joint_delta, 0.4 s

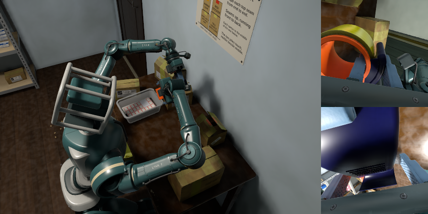R joints 114 20 -84 93 -57 62 -104, 402 105 1073, -1 66 -75, 0 -75 -66, 90. L joints 127 36 -105 79 -27 70 34, 488 60 1125, 0 -74 -67, -9 -67 74, 28. Torso joints 262. Base. Camera 43 -683 1895, 28 63 -73, 91 -42 -2

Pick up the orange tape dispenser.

R500500500500500500500442 L500500500499500501500473 B500500500
